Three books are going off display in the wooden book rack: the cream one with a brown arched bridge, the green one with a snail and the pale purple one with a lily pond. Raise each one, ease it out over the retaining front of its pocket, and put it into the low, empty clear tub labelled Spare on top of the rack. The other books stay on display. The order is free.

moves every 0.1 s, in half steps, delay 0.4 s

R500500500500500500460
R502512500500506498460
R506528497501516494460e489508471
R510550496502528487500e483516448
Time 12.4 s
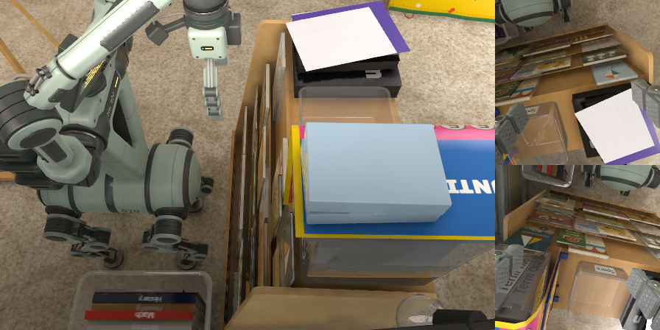C560 R479633368500600500504500600116e410612340 L483636467500600500504500600116e418614505

R511568494503538481500e477522435
R513582496504544477460e475530427
R515590495506548475460e481538424
R517594493510552474460e489544425
R517596493514552473464e495550426
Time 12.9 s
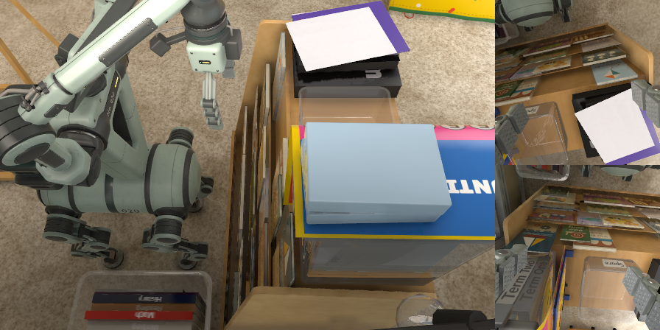C560 R481643367509600500524498597098e406614330 L483636467500600500504500600116e418614505

R517596495516550475500e504558428
R517596495518550475500e512564431
R517594493520550474500e517568434
R517594493522548474500e520572440
R517596493526546473500e525580445
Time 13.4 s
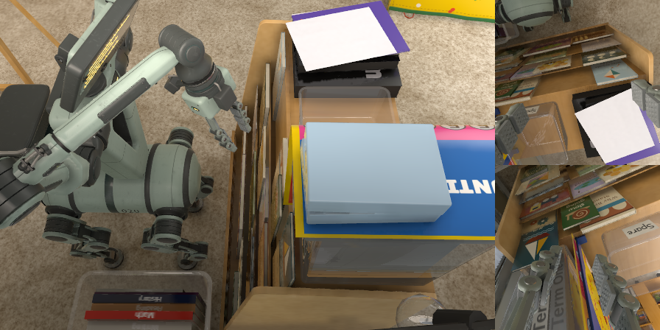C560 R486670366533594498564479574034e404627310 L483635467500600500504500600116e418615505

R517596493528546475500e528584449
R515590493530546475500e527584457
R513582496532544474500e522582464
R515580493528534477500e516568475
R517586491519522482500e513550483
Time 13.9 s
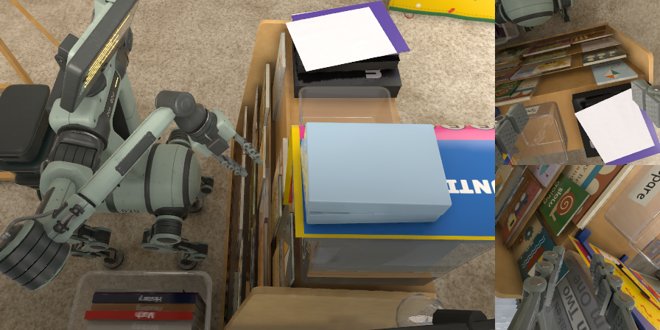C560 R491699364557582498580446527034e411648295 L483635467500600500504500600116e418614505

R521588490510512490500e522550488
R525584490503504495500e527554491
R527570489501500496500e520536497
R523550492499500496500e516526499
R515528495e512520498
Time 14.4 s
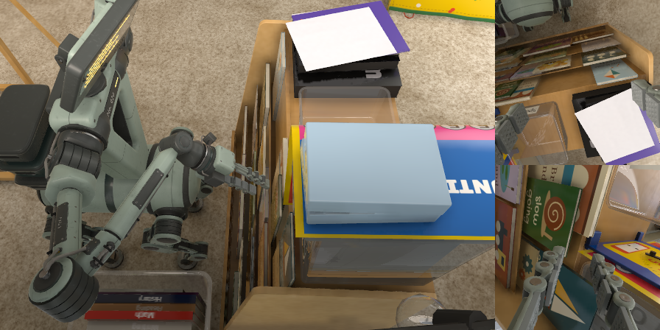C560 R496722362569572497572431497034e417665288 L483635467500600500504500600116e418614505

Re504510497
hold
hold
R504502499
R520516499500500498500
